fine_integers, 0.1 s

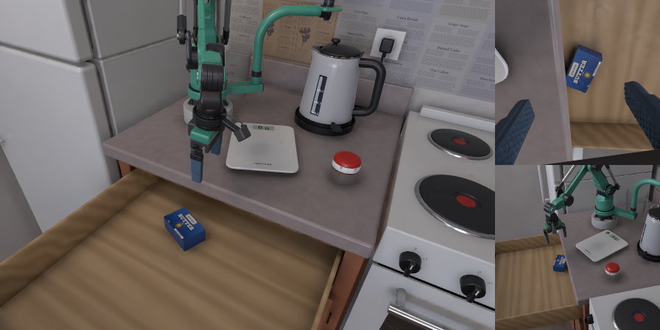R 343 -75 260, -16 -3 -99, 80 -59 -11, 76. Camera 836 -170 610, -77 28 -58, 31 95 5
34265,-7459,25981,-27544,-13971,2446,7600

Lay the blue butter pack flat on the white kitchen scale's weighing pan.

35896,-10183,21877,-28843,-10157,2579,7600
